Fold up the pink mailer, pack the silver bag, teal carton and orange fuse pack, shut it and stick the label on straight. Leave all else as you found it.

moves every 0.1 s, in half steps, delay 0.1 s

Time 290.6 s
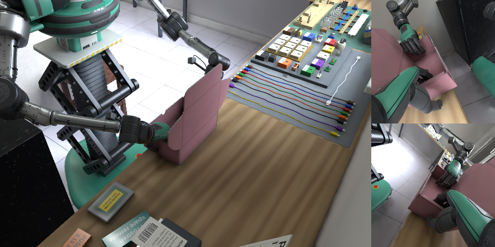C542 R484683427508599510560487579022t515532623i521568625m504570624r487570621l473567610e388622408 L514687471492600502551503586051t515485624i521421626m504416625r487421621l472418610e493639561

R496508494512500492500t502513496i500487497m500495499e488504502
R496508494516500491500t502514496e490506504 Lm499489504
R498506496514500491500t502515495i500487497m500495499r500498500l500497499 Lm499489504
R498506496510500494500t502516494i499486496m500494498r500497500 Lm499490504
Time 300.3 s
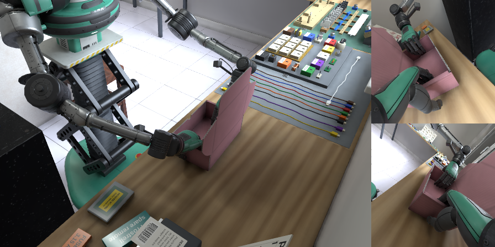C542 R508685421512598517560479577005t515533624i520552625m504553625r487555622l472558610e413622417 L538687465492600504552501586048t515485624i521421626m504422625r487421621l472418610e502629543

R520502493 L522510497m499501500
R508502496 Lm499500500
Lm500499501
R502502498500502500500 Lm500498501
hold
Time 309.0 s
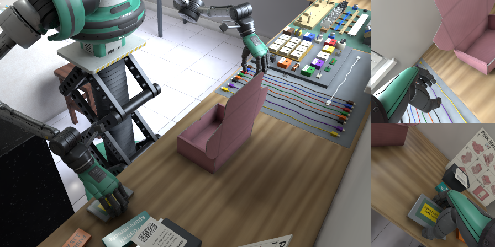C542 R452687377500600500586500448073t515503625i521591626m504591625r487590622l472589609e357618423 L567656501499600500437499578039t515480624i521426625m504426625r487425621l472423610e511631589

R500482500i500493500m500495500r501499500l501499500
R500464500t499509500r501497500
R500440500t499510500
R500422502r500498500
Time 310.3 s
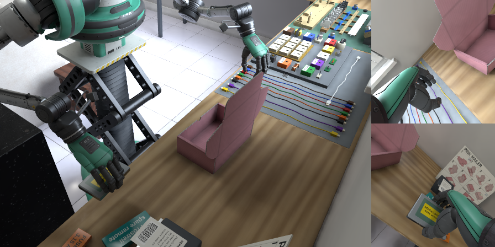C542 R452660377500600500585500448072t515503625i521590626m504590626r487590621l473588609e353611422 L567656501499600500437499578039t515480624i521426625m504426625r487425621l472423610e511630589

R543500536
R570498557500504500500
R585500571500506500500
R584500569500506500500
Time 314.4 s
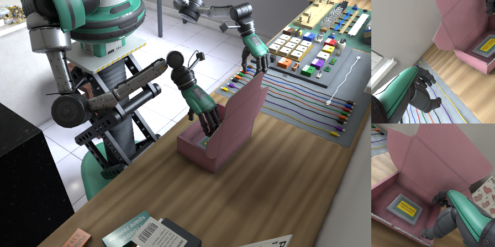C542 R517659427499600501578502437076t515501625i521592625m504592625r487592621l473593608e424641422 L567656501499600500437499578039t515480624i521426625m504426625r487425621l472423610e511631589

R417500407506502508500t500501500i500499500m500499500
R417502409506508506500t500502500m500498500
R417502409502512504500t500507500i500496500m500497500
R419506407496512498500t500501500i500499500m500499500
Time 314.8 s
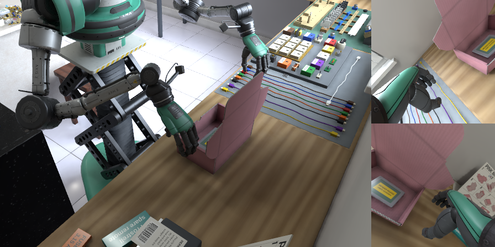C542 R499660407494600505576508435073t515503625i521591625m504591625r487591621l473593608e405636413 L567656501499600500437499578039t515480624i521426625m504426625r487425621l472423610e511631589

R419510407492512492500t500499500
R421512407490512490500
R423514407490512492500
R423516407490510492500
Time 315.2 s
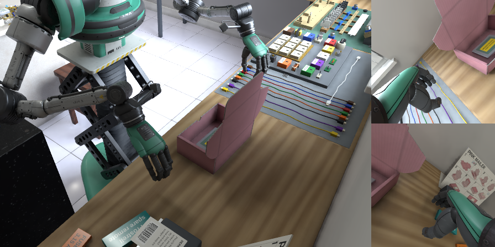C542 R482662387500600500570500429071t515504625i521590625m504590625r487591621l473593608e383628411 L566656501499600500437499578039t515480624i521426625m504426625r487425621l472423610e511631589

R423518407488510490500
R423518405492508494500
R427516407496506496500
R441512424496506498500
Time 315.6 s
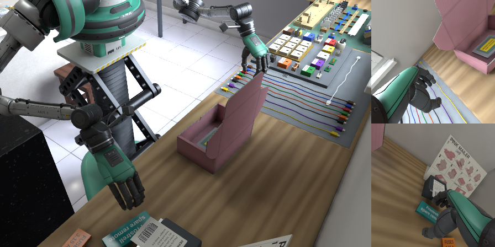C542 R468665369506600494566492425071t515504625i521590625m504590625r487591621l473593608e367619413 L566656501499600500437499578039t515480624i521426625m504426625r487425621l472423610e511631589

R456510446
R477506471
hold
R500500500500502500500
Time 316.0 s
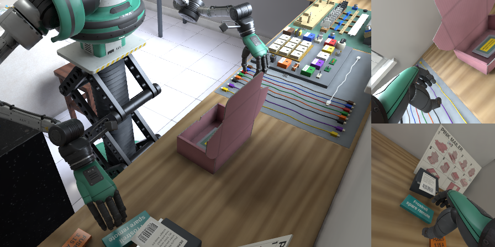C542 R458667356507599492564490424071t515504625i521590625m504590625r487591621l473593608e363616415 L566656501499600500437499578039t515480624i521426625m504426625r487425621l472423610e511631589

hold
hold
R500518496
R500536492
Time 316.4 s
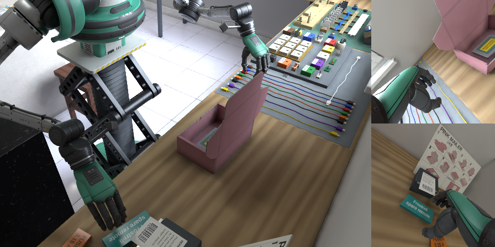C542 R458667356507599492563490423071t515504625i521590625m504590625r487591621l473593608e363616415 L567656501499600500437499578039t515480624i521426625m504426625r487425621l472423610e511631589

R502544490500502500500
R504542488
R507540484
R511538480498502500500
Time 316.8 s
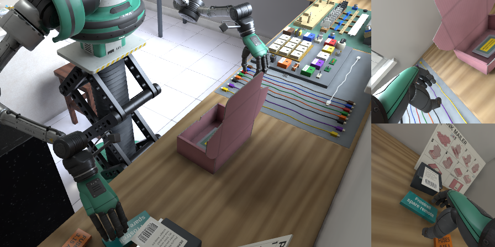C542 R459677354506600492562490422071t515504625i521590625m504590625r487591621l473593608e365619415 L567656501499600500437499578039t515480624i521426625m504426625r487425621l472423610e511631589

R513536480
R515534483
R511530486
R504522492
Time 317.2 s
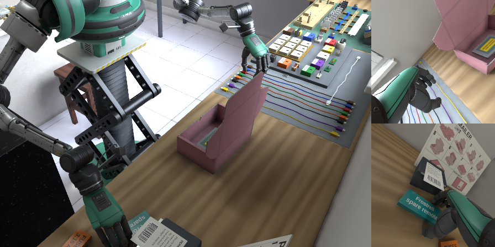C542 R462685350506599492562490422071t515504625i521590625m504590625r487591621l473593608e371624414 L567656501499600500437499578039t515480624i521426625m504426625r487425621l472423610e511631589

R500512498e504500498
hold
hold
R500502500t500501500i500498500m500497500r500497500l500497501
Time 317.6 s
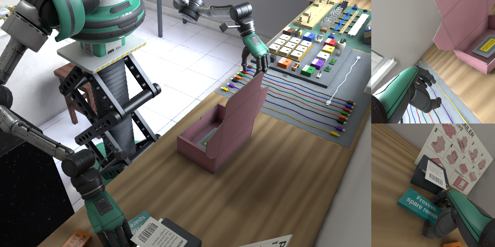C542 R462687349506599492562490422071t515504625i521590625m504590625r487591621l473593608e372625414 L566656501499600500437499578039t515480624i521426625m504426625r487425621l472423610e511630589

Rt500507500i500492500m500492500r500491500l500492501
Rt500511500i500488500m500488500r500488500l500489501
Ri500488500m500488500r500488500l500488500
Rt500511500i500490500m500489500r500494500l500495500
Rt500509500i500495500m500495500r500495500l500495500
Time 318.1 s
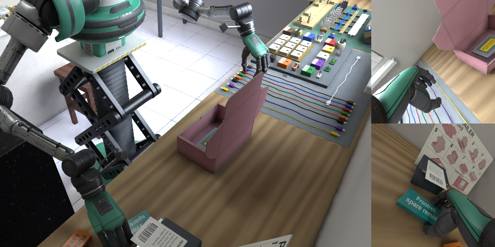C542 R462687349506599492562490422053t515511625i521579626m504579625r487579622l473581609e372625414 L566656501499600500437499578039t515480624i521426625m504426625r487425621l472423610e511630589

Rt500501500i500499500m500501500r500495500l500495500
Rt501505499i500498499m500500499
Rt501510499i500495499m500498499r500499500
Rt501512499r500499500
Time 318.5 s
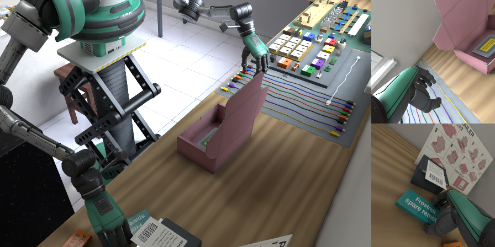C542 R462687349506599492562490422050t515512624i521576625m504577625r487575622l473574609e372625414 L567656501499600500437499578039t515480624i521426625m504426625r487425621l472423610e511630589

R498498500t501513499i500493500m500496500l500499500
R498490502l500498500
R496478506i499492499m500495499
R489464514r500498499
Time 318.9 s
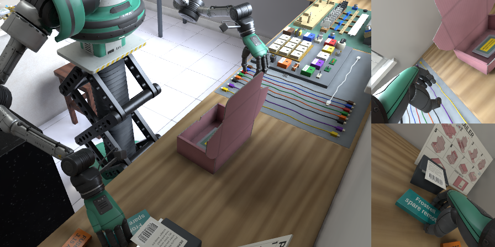C542 R462686350506599492562490422048t515513625i521576626m504576626r487575622l473573609e372624414 L567656501499600500437499578039t515480624i521426625m504426625r487425621l472423610e511630589

R483456521m500496499
R485452523
R487450520
R491448514
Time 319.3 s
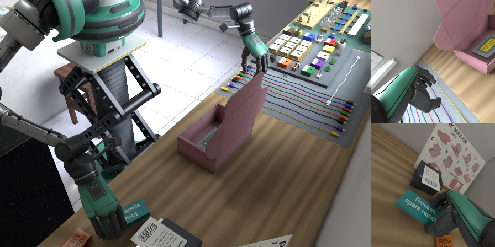C542 R459676354506599491562489422047t515513625i521576626m504575625r487575621l473572609e366620415 L566656501499600500437499578039t515480624i521426625m504426625r487425621l472423610e511630589

R492446510
R492446510t499513498
R494448510
R494458508
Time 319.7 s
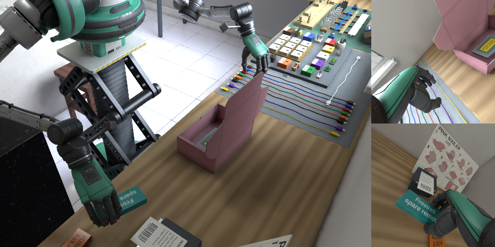C542 R457665356506599491562489422047t515513625i521575626m504575625r487575621l473572609e362615415 L567656501499600500437499578039t515480624i521426625m504426625r487425621l472423610e511630589

R496468504
R498482502
hold
hold
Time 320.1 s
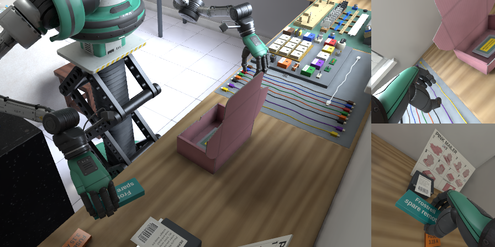C542 R456659357506599491562489422047t514513624i521575626m504575625r487575621l473572609e361614415 L567656501499600500437499578039t515480624i521426625m504426625r487425621l472423610e511630589

R515500519500498500500
R533500539500496500500e511496486
R552500562500494500500
R565500576502492500500
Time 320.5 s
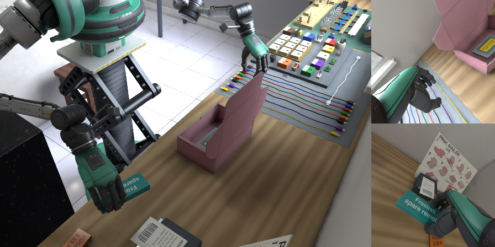C542 R461660362506599491563489423047t514513624i521575626m504575625r487575621l473572609e362613414 L566656501499600500437499578039t515480624i521426625m504426625r487425621l472423610e511631589

R573498585500492500500
R573500587500492500500
R573500587500492500500
R573500587500492498500
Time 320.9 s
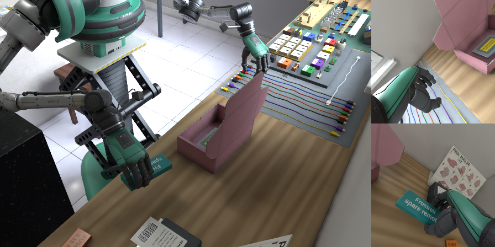C542 R477660380506599492568490427047t514513624i521575626m504575625r487575621l473572609e370617410 L567656501499600500437499578039t515480624i521426625m504426625r487425621l472423610e511631589

R575500587502490498500
R575500587502490500500
R575498587500490500500
R573498587500492498500
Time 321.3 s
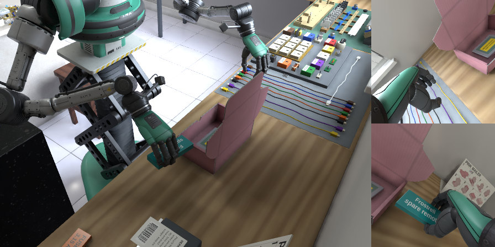C542 R493660399507600493572490431047t514513624i521575626m504575625r487575621l473572609e385630411 L566656501499600500437499578039t515480624i521426625m504426625r487425621l472423610e511631589

R573500587500492498500
R573500585500492498500
R573500585500492500500e589526529
R575502585i501494499r500500501e589520531
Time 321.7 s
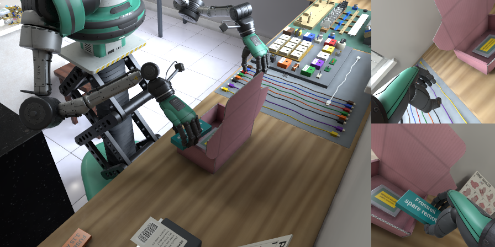C542 R508660418508599493576489436047t514513624i521575626m504575625r487575621l473572609e404640417 L567656501499600500437499578039t515480624i521426625m504426625r487425621l472423610e511631589

R573516581
R567536573
R548568546r500498499
R529592517
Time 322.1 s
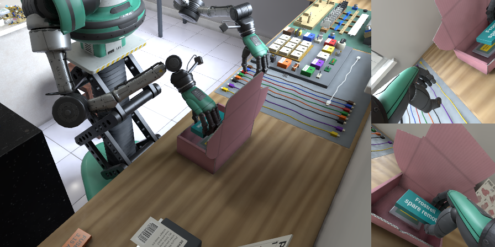C542 R523666435507599493577490437047t514513624i522576626m504575625r487576622l473572609e421644426 L567656501499600500437499578039t515480624i521426625m504426625r487425621l472423610e511631589

R512588500
R504566494t501509499i499495499m500497499r500499500
R500536496t500503500i500498500m500499500e492500498
Rt500499500i500501500m500501500r500501500l500501500
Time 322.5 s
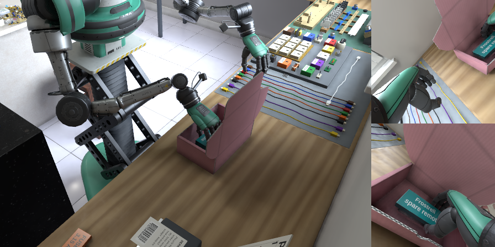C542 R526681435507599493577490437048t514513624i522576625m504575625r487575621l473572609e421646430 L567656501499600500437499578039t515480624i521426625m504426625r487425621l472423610e511631589

Rt500499500i501502500m500502500r500502500l500502500
Rt500499500i500502500m500502500r500503500l500503500
Rt500498500i500502500m500503500r500503500l500503500
Rt500495500i500507500m500507500r500507500l500507500
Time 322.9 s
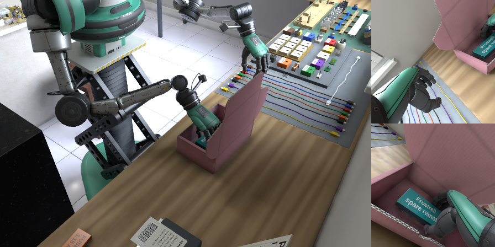C542 R526683435508599493577490437051t514511624i522578625m504577625r487577622l473574609e421646430 L567656501499600500437499578039t515480624i521426625m504426625r487425621l472423610e511631589

Rt501493500i500508500m500508500r500508500l500511500
Rt501496500
R500500500t501500500i499503500
Rt500502500
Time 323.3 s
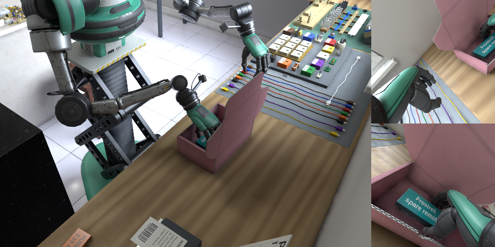C542 R526683435508599493577490437065t515506624i522586626m504585625r487586622l473585609e421646430 L567656501499600500437499578039t515480624i521426625m504426625r487425621l472423610e511631589

Rt500502500l500502500
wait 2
R498474502l500501500
R494444502
R486412499
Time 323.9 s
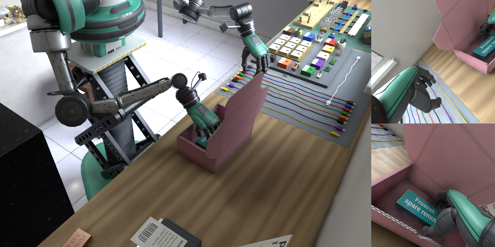C542 R526679435508599493577490437064t515507624i521586626m504586625r487586622l473588609e421646430 L567656501499600500437499578039t515480624i521426625m504426625r487425621l472423610e511631589

R474400491
R451420464504506506500
R430452435508512510500t500499500i500501500m500502500r500502500l500502500e461484463
R417482417512512512500
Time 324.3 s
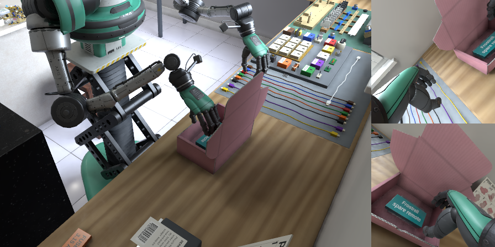C542 R518662430506600495575492434064t515507624i521586626m504586625r487586622l473588609e420644426 L567656501499600500437499578039t515480624i521426625m504426625r487425621l472423610e511631589

R413500409512510512500
R413508409508502510500
R415510411504492506500
R413510413498482500500
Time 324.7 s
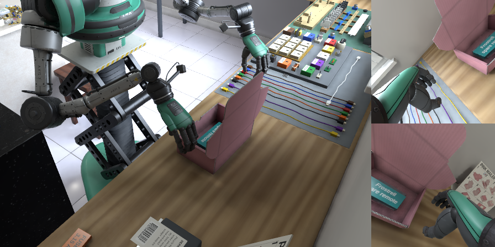C542 R500661411498600501573502431065t515507624i521587626m504587625r487588622l473590609e405640418 L567656501499600500437499578039t515480624i521426625m504426625r487425621l472423610e511630589

R411508415494478494500
R411508415494480492500
R413508415494486492500
R415508413496490496500
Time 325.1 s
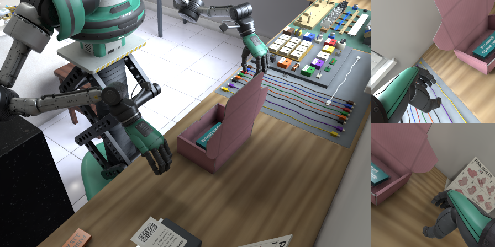C542 R481663392503600498582497443066t515507624i521587626m504587625r487588622l473590609e378626412 L566656501499600500437499578039t515480624i521426625m504426625r487425621l472423610e511630589

R417508413500492500500
R417508411502494504500e450452512
R415508411502496504500
R415508411502496502500
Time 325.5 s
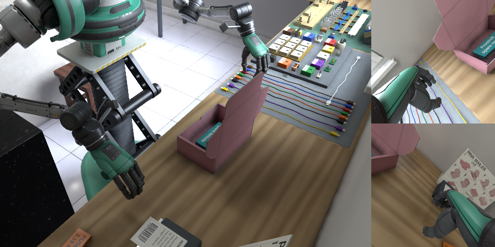C542 R463665373503600498585496448066t515507624i521587626m504587625r487588622l473590609e362611412 L567656501499600500437499578039t515480624i521426625m504426625r487425621l472423610e511630589

R415508411502496502500
R415508411502494504500
R417508413502494504500
R433504429
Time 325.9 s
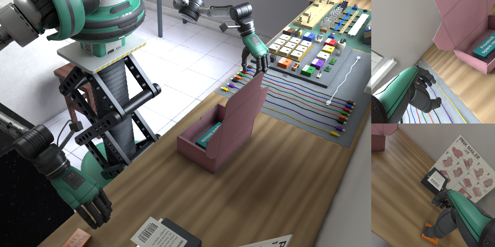C542 R447666356502600500587498450066t515507624i521587626m504587625r487588622l473590609e357609416 L566656501499600500437499578039t515480624i521426625m504426625r487425621l472423610e511630589

R452502450500496502500
R475502473
hold
hold
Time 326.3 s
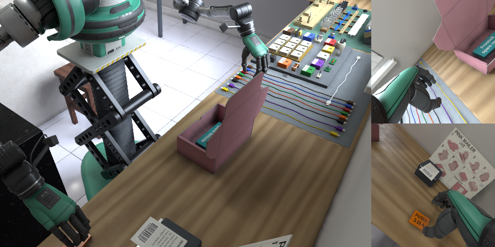C542 R436667345501600500588500453066t515507624i521587626m504587625r487588622l473590609e357609415 L566656501499600500437499578039t515480624i521426625m504426625r487425621l472423610e511630589

hold
R494530500t500499500i500501500m500501500r500501500
R488560498500502500500
R486574497i500501500
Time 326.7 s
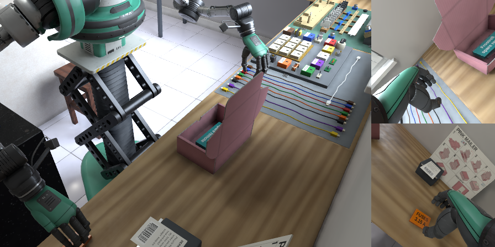C542 R435672345500600500588500453066t515506624i521587626m504588625r487588622l473590609e358609415 L567656501499600500437499578039t515480624i521426625m504426625r487425621l472423610e511630589

R490572498t500499500e510514498
R494558498
R498540498
R500522500
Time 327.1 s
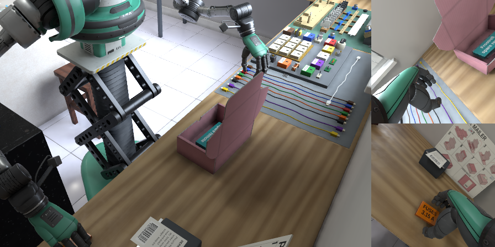C542 R433686344500600500588500452067t515506624i521588626m504588625r487589622l473590609e360613415 L567656501499600500437499578039t515480624i521426625m504426625r487425621l472423610e511630589

hold
hold
Rt500503500i500498500m500497500r501497500l500497500
Rt500509500i500493500m500491500r501491500l500491500
Rt500512500i500489500m500488500r500488500l499488500
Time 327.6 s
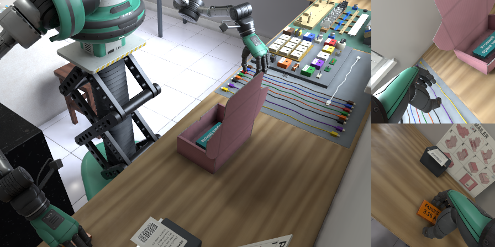C542 R433687344500600500588500452067t515506624i521588626m504588625r487588622l473589609e361614415 L567656501499600500437499578039t515480624i521426625m504426625r487425621l472423610e511630589

Rt500512500i500489500m500488500r500488500l499488500
Rt500511500i500488500m500489500r500489500l500495500
Ri500494500m500495500r500495500l500494500
Rt500499500i500499500m500500499r500495500
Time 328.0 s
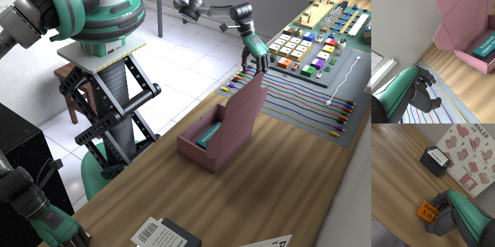C542 R433687344500600500588500452042t515518624i521576626m504575626r488574622l472576609e361614415 L567656501499600500437499578039t515480624i521426625m504426625r487425621l472423610e511630589

Rt500504499i500498499m500500499r500499500
Rt500509498i500496499m500499499
Rt500512498i500495499m500497500r500499500
R500496500
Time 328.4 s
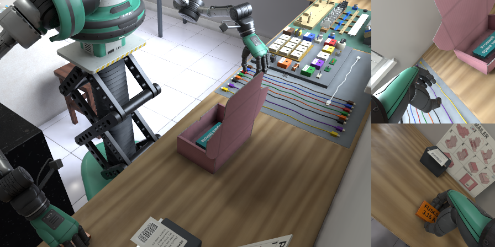C542 R433687344500600500588500452041t515518624i521574625m504574625r487573622l472572609e361614415 L567656501499600500437499578039t515480624i521426625m504426625r487425621l472423610e511630589

R500482500t500512498i500493499m500496499l500498500
R500464500r500498499
R500440502l500498500
R500422502
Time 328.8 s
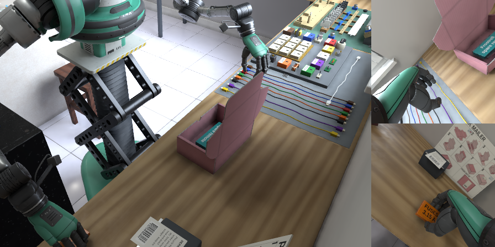C542 R433682344500600500588500452040t515519624i521574625m504573625r487572622l472571609e359612415 L567656501499600500437499578039t515480624i521426625m504426625r487425621l472423610e511630589

R500414500
R500416500
R500432500
R500452500
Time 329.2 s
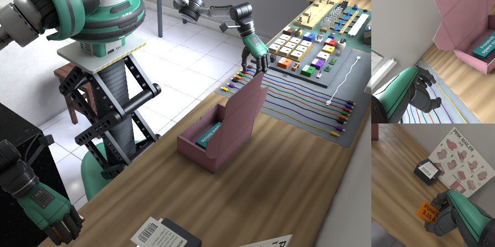C542 R433664344500600500588500452040t515518624i521574625m504573625r487572621l472570609e356609417 L567656501499600500437499578039t515480624i521426625m504426625r487425621l472423610e511630589

R500474500
hold
hold
hold
R517500517500502500500e496492500
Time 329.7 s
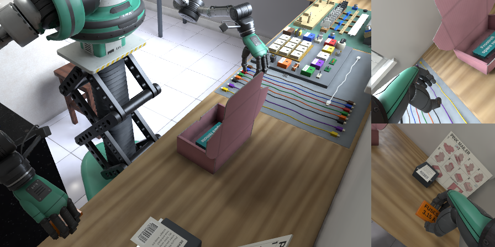C542 R433660345500600500588500452040t515518624i521574625m504573625r487572621l472570609e356608417 L567656501499600500437499578039t515480624i521426625m504426625r487425621l472423610e511630589

R537500537
R558500560500504502500
R573500575500506500500
R581498581500506500500
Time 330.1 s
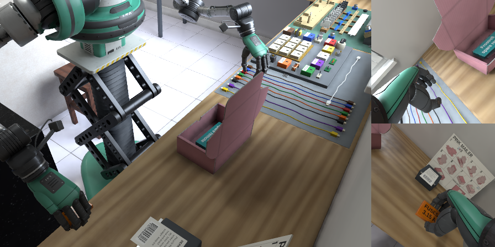C542 R440660352500600500587501450040t515518624i521574625m504573625r487572621l472570609e355607416 L566656501499600500437499578039t515480624i521426625m504426625r487425621l472423610e511630589

R581500583500506500500
R579500583500506500500e521478467
R577500579500506498500e530468457
R562500564
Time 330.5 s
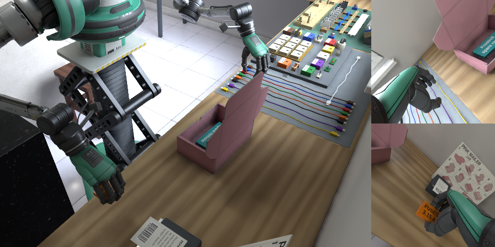C542 R458660369499600500585500447040t515518624i521574625m504573625r487572621l472570609e359604412 L566656501499600500437499578039t515480624i521426625m504426625r487425621l472423610e511631589

R544500548502504500500
R537500539502504500500t499512498r501499500
R535500535500504500500e531478471
R542500542500504500500e532550493
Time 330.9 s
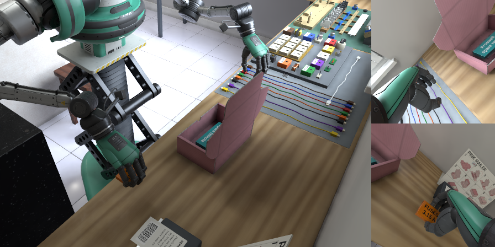C542 R469660381500600500583500444040t515519624i521574625m504573625r487572621l472570609e366596403 L567656501499600500437499578039t515480624i521426625m504426625r487425621l472423610e511631589

R560500558500504500500e546610510
R575498573500504498500
R581496579500504498500
R583498581500504500500
